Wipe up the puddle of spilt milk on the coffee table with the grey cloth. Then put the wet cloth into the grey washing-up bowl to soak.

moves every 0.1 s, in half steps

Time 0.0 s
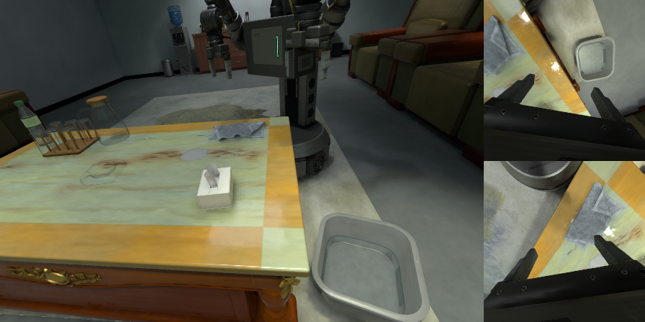C531 R472546505500600500564500423110e468449567 L544538423500600500564500423110e598457453

R500502500 L500502500
R494500511500502500500
R487498529500506500500
R476492554500510500500
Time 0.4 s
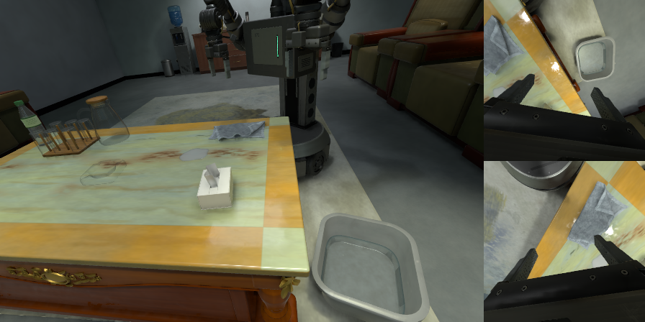C531 R470546509500600500561500421110e467448569 L544538423500600500564500423110e598457453

R468488574500512500500
R460486589500514500500
R459486594500518500500e454474586
R459486594500518500500e444486590
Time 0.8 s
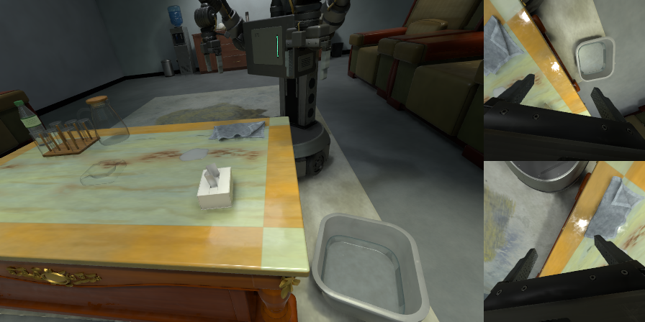C531 R462542527500600500552500415110e459442584 L544538423500600500564500423110e598457453

R457486594500516500500e437496594
R458486596502516500500e435504596
R459486594502516500500e442508597
R459486592502518500500e446516598
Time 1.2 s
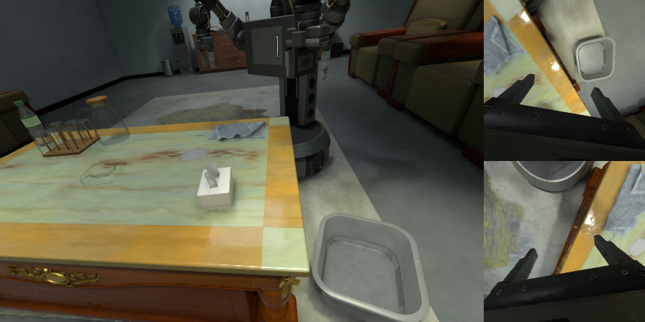C531 R453539547500600499542499409110e445443604 L544538423500600500564500423110e598457453

R462486587500516502500e459516594
R469490571500512502500e466518578
R479494549502508500500e478514553
R487498527502506500500
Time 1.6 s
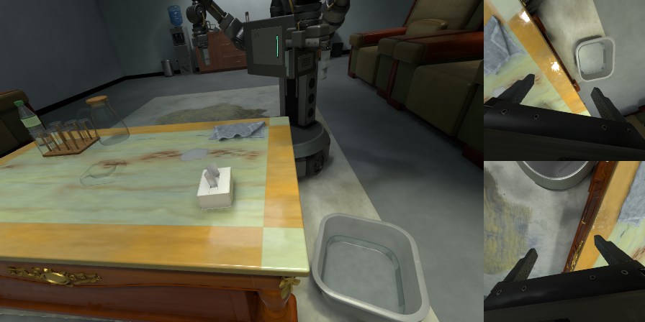C531 R447537560500600499534499406110e436448621 L544538423500600500564500423110e598457453

R494500511
hold
hold
hold
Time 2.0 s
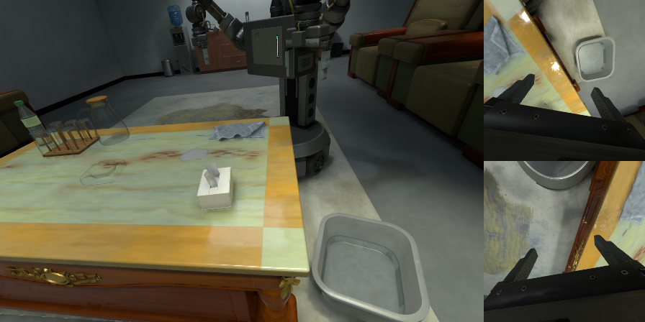C531 R447536561500600500533500406110e436448622 L544538423500600500564500423110e598457453

hold
hold
R500504500
hold
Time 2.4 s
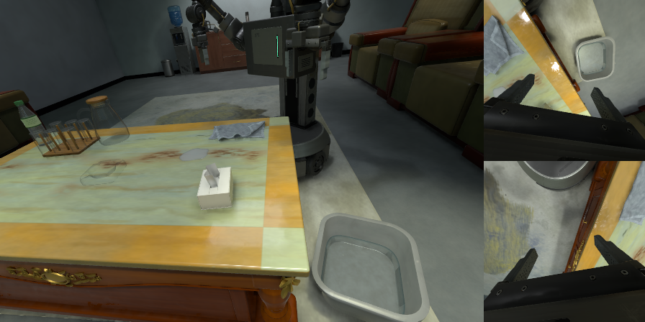C531 R447537561500600500533500406110e436448622 L544538423500600500564500423110e598457453

hold
hold
hold
L502500500
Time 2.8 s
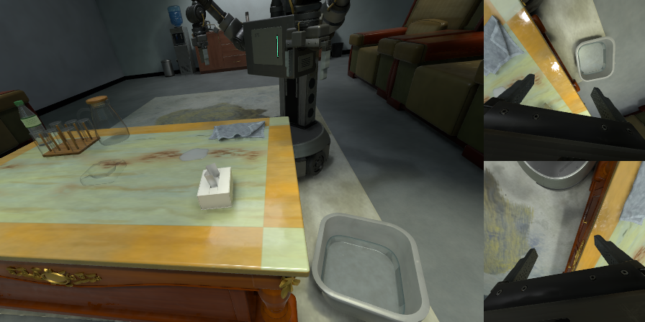C531 R447537561500600500533500406110e436448622 L544538423500600500564500423110e598457453

L506498499500498502500
L509494496499496506500
L513492493500494508500
L519490492500494508500
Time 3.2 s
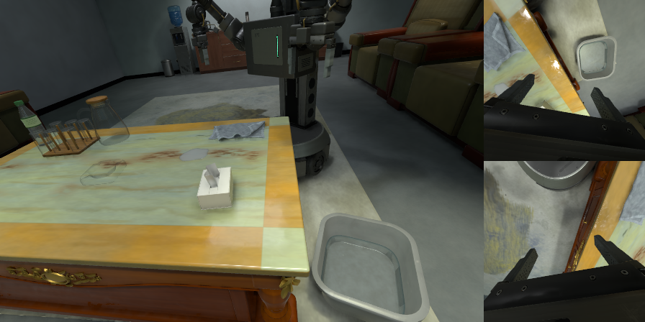C531 R447537561500600500533500406110e436448622 L546536422496600500566503425110e602458454

L521490492500492510500
L523488491501492514500e549506513
L525488491501492516500e554508514
L527488491499490516500e558514513
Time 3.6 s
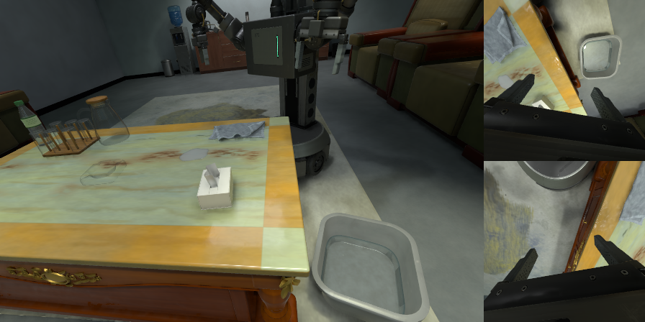C531 R447537561500600500533500406110e436448622 L551533420485599500570510429110e612460455

L527490491500490518500e563524510
L527492491502490520500e563530510
L525494493505490524500e565538510
L520496496505492526500e565544510
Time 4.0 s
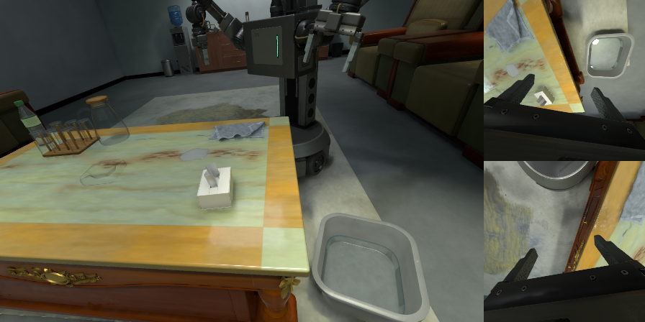C531 R447537561500600500533500406110e436448622 L557531418470595500572523435110e626467457

L514498497503494526500e560550507
L508502498505494527500e556558503
L502506500507496527500
L494508503508498529500
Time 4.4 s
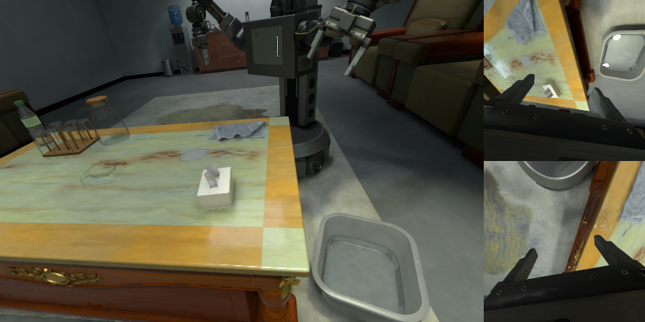C531 R447537561500600500533500406110e436448622 L558532418451587502568540438110e638480457

L485514507508500529500
L476522511512502528500e522582486
L462530514516506528500e508584478
L447540521517510525500e492588469
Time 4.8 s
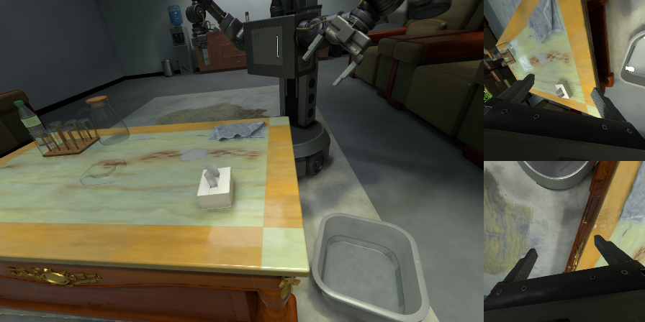C531 R447537561500600500533500406110e436448622 L551536420434575511556558441110e643499454

L432548529521512522500e472592461
L419552542522516518500
L404550553521522514500e439584451
R500502500 L395546565518526511500e420578444
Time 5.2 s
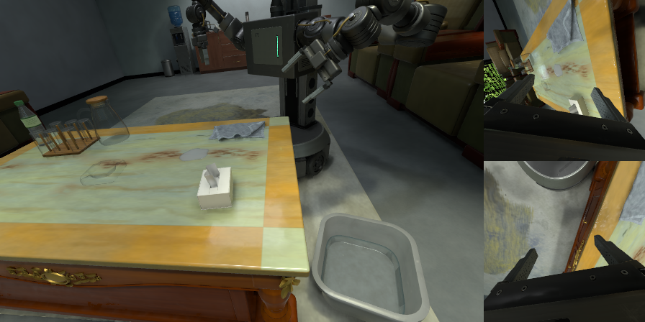C531 R447537561500600500533500406110e436448622 L533546429429563531540573445110e635518445

L386536575516530507500e402562446
L384526586513534504500e388544449
L387514591506536501500e381520454
L396508596502536498500e381500462
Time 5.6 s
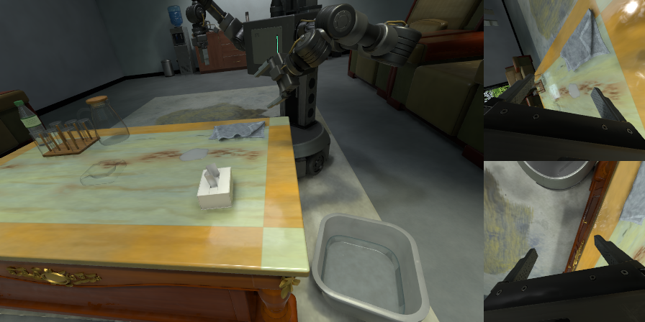C531 R447537561500600500533500406110e436448622 L509551447438559553525578443110e613528434

L403502600497536494500e375478465
L415498598490536492500e375460476
L427498596486536491500e376448481
L440498587482534489500e383436494
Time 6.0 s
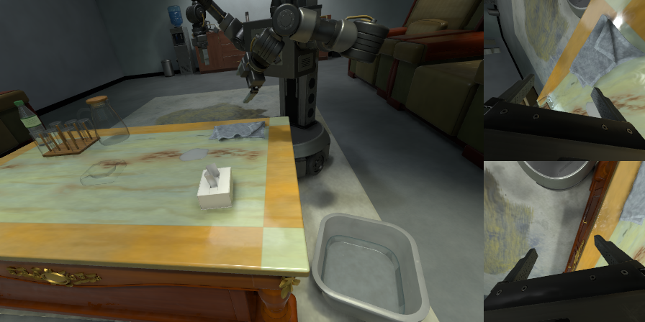C531 R447537561500600500533500406110e436448622 L492550468457566562513572432110e586521429

L452498579479530488500e393424505
L461500571475526485500e397412514
L471502559471524485500e409408522
L478502543469520486500e418406530
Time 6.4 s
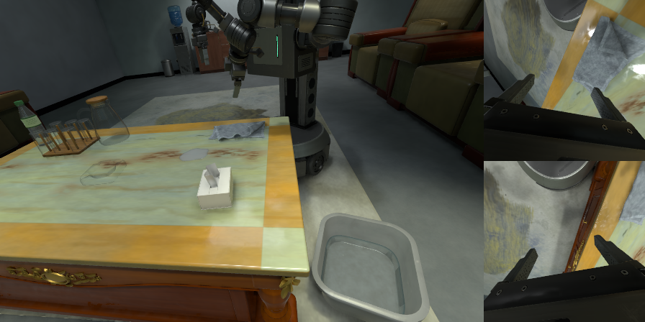C531 R447537561500600500533500406110e436448622 L485550481476581554506557418110e565505431

L486504531467518486500e428406539
L492502520467514486500e435406545
L496500509467512486500e448410547
L498498500467508488500e457416549
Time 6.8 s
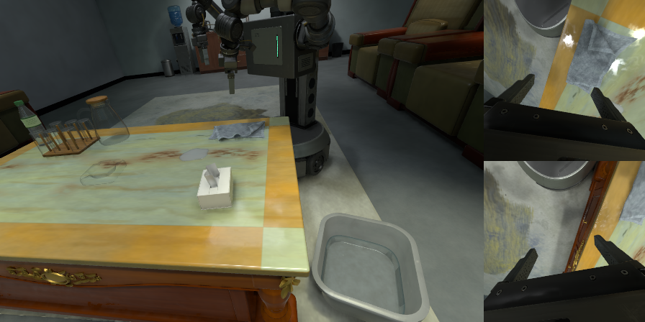C531 R447537561500600500533500406110e436448622 L483550485490593535502535406110e551486439

L499498494469506490500e467422549
L502496489470504492500e471428550
L503494485472502493500e477434549
L503492483476502492500e483442546
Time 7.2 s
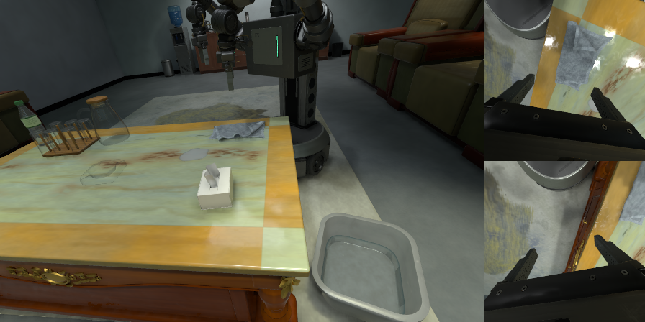C531 R447537561500600500533500406110e436448622 L483549482496599515501515401110e545472449

L503492483478502494500e486452542
L503492485481500496500e489460537
L504494487485500497500e494468530
L502496491489500498500e496474523
